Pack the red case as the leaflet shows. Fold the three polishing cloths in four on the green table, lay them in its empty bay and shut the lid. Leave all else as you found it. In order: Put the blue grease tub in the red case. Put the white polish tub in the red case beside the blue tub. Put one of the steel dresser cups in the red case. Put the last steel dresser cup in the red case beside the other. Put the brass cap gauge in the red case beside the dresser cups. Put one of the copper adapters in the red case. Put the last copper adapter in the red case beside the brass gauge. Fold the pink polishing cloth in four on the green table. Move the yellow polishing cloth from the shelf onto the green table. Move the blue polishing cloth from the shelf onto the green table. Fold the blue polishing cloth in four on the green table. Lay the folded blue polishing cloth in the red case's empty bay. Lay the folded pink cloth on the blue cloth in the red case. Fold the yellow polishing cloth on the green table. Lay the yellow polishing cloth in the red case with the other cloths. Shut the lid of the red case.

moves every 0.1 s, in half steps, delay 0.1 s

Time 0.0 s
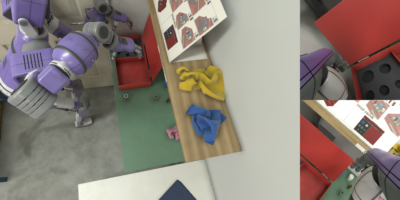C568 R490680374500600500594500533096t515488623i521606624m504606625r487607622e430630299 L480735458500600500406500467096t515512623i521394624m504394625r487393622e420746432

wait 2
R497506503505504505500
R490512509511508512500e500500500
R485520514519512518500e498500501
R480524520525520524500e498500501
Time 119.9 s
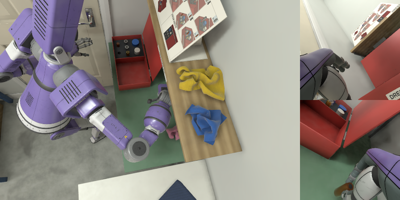C568 R540757356511599499506500600006t516531624i517559626m506545563r489543556e505692268 L428755432583537541466593484096t515512623i521394624m504394625r487393622e327729370

R430472516501504502500
R429468531
R432466540
R436470548
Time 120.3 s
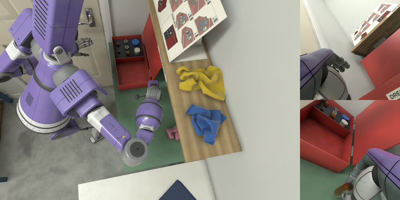C568 R523749364511599499507500600006t516531624i517559626m506545563r489543556e504689267 L428755432583537541466593484096t515512623i521394624m504394625r487393622e327729369

R442476556e519578534
R455486564e525594556
R461492572e528602577
R463496580e527598594
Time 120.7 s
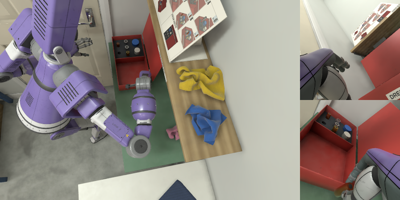C568 R514747376510599499507500600006t516531624i517559626m506545563r489543556e509708278 L428755432583538541466593484096t515512623i521394624m504394625r487393622e327729369

R465498581e523580604
R467500581
R463500580
R458500577
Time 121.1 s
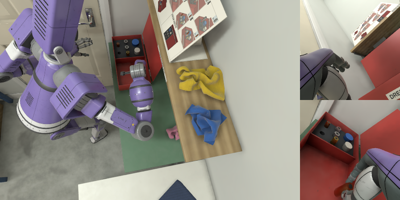C568 R506747395510599499507501600006t516531624i517559626m506545563r489543556e514723300 L428755432583538541466593484096t515512623i521394624m504394625r487393622e327729369

R454502576500498500500
R450502571
R446500570502498499500
R446502570
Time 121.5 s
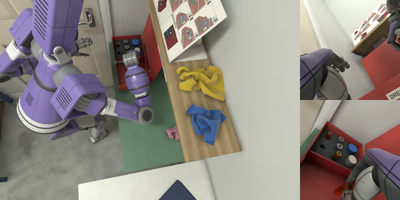C568 R495747411510599499506500600006t516531624i517559626m506545563r489543556e513730321 L428755432583538541466593484096t515512623i521394624m504394625r487393622e327729369

R448502569500498500500
R446502570500498500500t503515496
R448502569
R448504569502498499500
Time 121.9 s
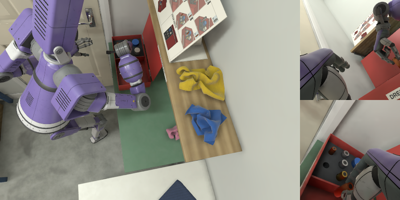C568 R484748426510599499505501600006t516531624i517559626m506545563r489543556e508732340 L428755432583538541466593484096t515512623i521394624m504394625r487393622e327729369

R450512563
R456522555500498500500
R466528544
R478526528
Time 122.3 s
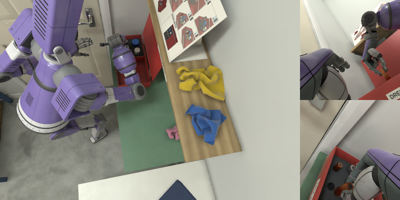C568 R476752437511599498504501600006t517531624i517559626m506545563r489543556e502734352 L428755432583538541466593484096t515512623i521394624m504394625r487393622e327729369

R487520514
hold
hold
hold
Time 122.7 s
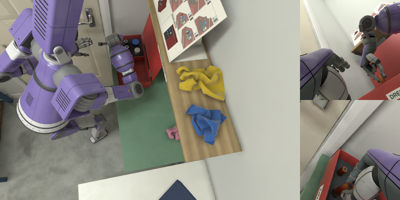C568 R475755439511599499504501600006t517531624i517559626m506545563r489543556e500735353 L428755432583538541466593484096t515512623i521394624m504394625r487393622e327729369

R502502501502500499500
R503506503
R505510503
R505512503
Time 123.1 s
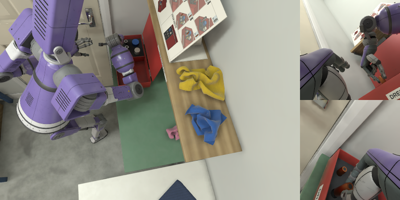C568 R475756439511599500504500600006t517531624i517559626m506545563r489543556e500735352 L428755432583538541466593484096t515512623i521394624m504394625r487393622e327729369

R502512501
R500510500
hold
hold
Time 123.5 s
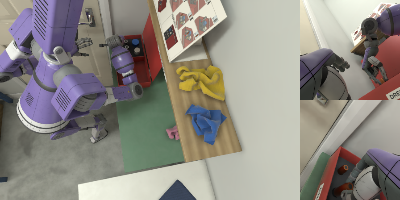C568 R476758439511599500504500600006t517531624i517559626m506545563r489543556e500736352 L428755432583538541466593484096t515512623i521394624m504394625r487393622e327729369

hold
R500500500
R500502500
R500504500
R500508500
R500508500
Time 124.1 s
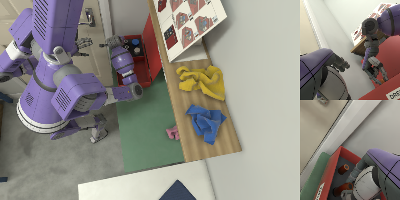C568 R476759439511599500504500600006t517531624i517559626m506545563r489543556e500737351 L428755432583538541466593484096t515512623i521394624m504394625r487393622e327729369

R500508500
R500510500
R498510501
R498508501
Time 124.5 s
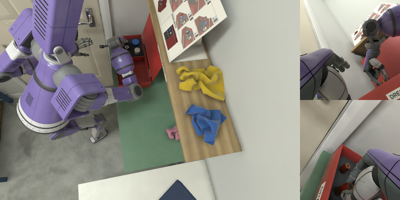C568 R476761439511599500504500600006t517531624i517559626m506545563r489543556e499737351 L428755432583538541466593484096t515512623i521394624m504394625r487393622e327729369

R500508500e503498497
R500510500
R501510502
R500510500
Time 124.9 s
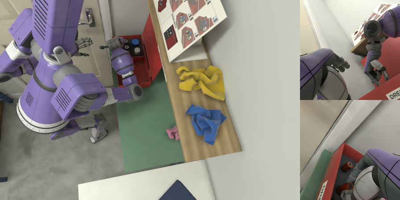C568 R476763439511599500504500600006t517531624i517559626m506545563r489543556e500738350 L428755432583538541466593484096t515512623i521394624m504394625r487393622e327729369

R500508500
R500506500
R500506500
hold
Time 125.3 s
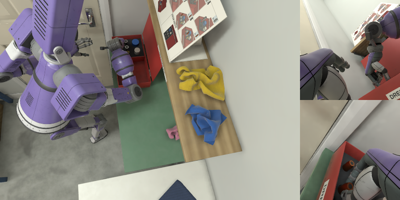C568 R475765440511599500504500600006t517531624i517559626m506545563r489543556e499738350 L428755432583538541466593484096t515512623i521394624m504394625r487393622e327729369

R500500500
hold
hold
hold
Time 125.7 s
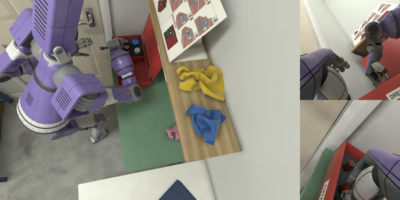C568 R475765440511599500504500600006t517531624i517559626m506545563r489543556e499738350 L428755432583538541466593484096t515512623i521394624m504394625r487393622e327729369

R500500500t501514496
hold
Rt501512497i501486495
Rt500505499i500494498
Rt501500500i500501500
Rt501499500
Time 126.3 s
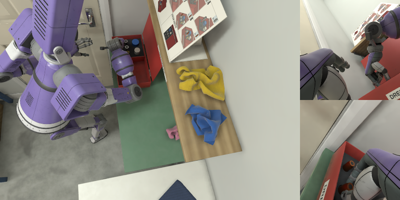C568 R475765440511599500504500600008t516530625i516560626m506545563r489543556e499738350 L428755432583538541466593484096t515512623i521394624m504394625r487393622e327729369

Rt500498500i500502500
Rt500498500i500502500
Rt500496500i500505500m500500501
Rt499494500i499509500m500499505r500498505
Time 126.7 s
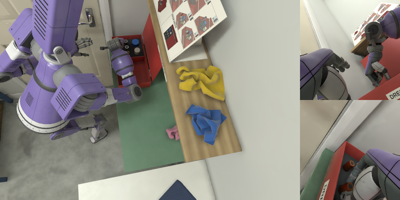C568 R475765440511599500504500600012t517527625i516563626m506545563r489543556e499738350 L428755432583538541466593484096t515512623i521394624m504394625r487393622e327729369

Rt499497500i499507499m500499504r500499505
Ri499503499m500499507r501499505
Rr501499505
Rm500500505r500499505
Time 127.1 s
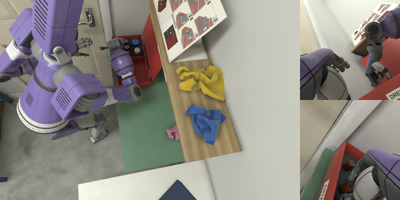C568 R475765440511599500504500600018t516524625i515570625m506543571r490541562e499738350 L428755432583538541466593484096t515512623i521394624m504394625r487393622e327729369

hold
Rm500500502r500500502
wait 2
R500492500
R500484500
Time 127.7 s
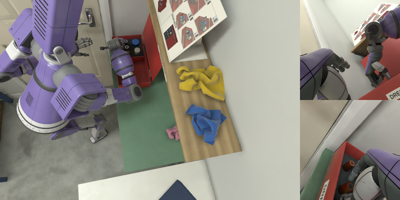C568 R475765440511599500504500600017t516524625i515570625m506543574r490540566e499738350 L428755432583538541466593484096t515512623i521394624m504394625r487393622e327729369

R501472498502502499500
R504464493502506499500
R512462482504512501500
R520464472507518502500
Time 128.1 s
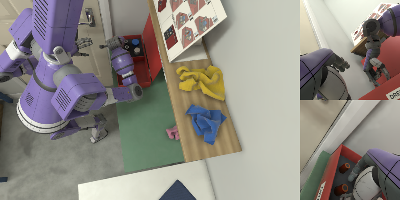C568 R476757438511599501508498600017t516524625i515570625m506543574r490540566e501737350 L427755432583537541466593484096t515512623i521394624m504394625r487393622e327729369

R525468462509524502500
R525474460509528502500
R526476458509530504500
R526474458509528504500
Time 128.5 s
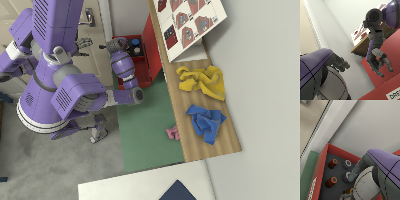C568 R482751429509599507528491596017t516524625i515570625m506543574r490540566e502738343 L428755432583537541466593484096t515512623i521394624m504394625r487393622e327729370

R526474458509528502500
R526474458509530502500
R524476459509528502500e508500475
R523476463509526502500
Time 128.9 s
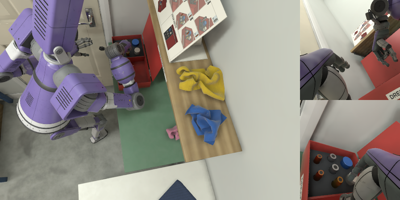C568 R487746422509599511546486588017t516524625i515570625m506543574r490540566e503740337 L428755432583537541466593484096t515512623i521394624m504394625r487393622e327729370

R518482473506520500500
R512490482502514501500
R506496492
hold
